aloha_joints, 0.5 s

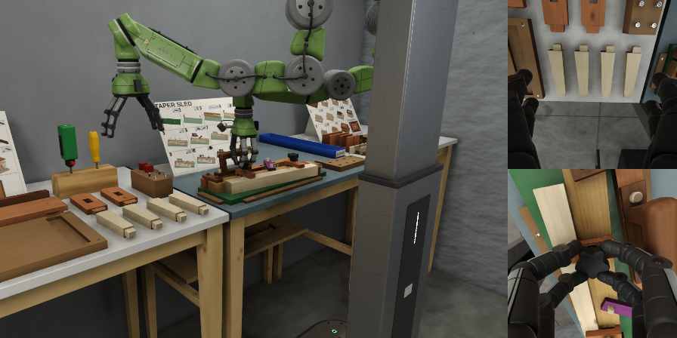R joints -54 -5 69 32 140 119 -151, 350 175 100, 0 0 -100, 96 -26 0, 20, tips 19 -18 146, 18 18 146, -18 12 144, -18 -12 144. L joints 45 2 73 43 74 -164 119, 409 529 244, 0 0 -100, 0 -100 0, 126, tips 18 74 147, 18 -74 147, -18 -74 147, -18 74 147. Torso joints 836. Base. Camera -595 1023 436, 70 -66 -27, -69 -73 1
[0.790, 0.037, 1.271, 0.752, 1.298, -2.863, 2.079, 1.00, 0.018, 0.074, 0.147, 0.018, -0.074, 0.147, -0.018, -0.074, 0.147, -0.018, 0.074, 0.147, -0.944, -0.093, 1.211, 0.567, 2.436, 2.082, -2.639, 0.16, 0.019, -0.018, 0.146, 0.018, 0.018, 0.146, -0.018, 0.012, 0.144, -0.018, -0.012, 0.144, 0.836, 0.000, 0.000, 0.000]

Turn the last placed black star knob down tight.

[0.791, 0.034, 1.274, 0.752, 1.299, -2.864, 2.079, 1.00, 0.018, 0.074, 0.147, 0.018, -0.074, 0.147, -0.018, -0.074, 0.147, -0.018, 0.074, 0.147, -0.942, -0.068, 1.086, 0.722, 2.391, 2.166, -1.706, 0.04, 0.018, -0.006, 0.141, 0.018, 0.000, 0.138, -0.018, 0.005, 0.141, -0.018, -0.004, 0.141, 0.836, 0.000, 0.000, 0.000]
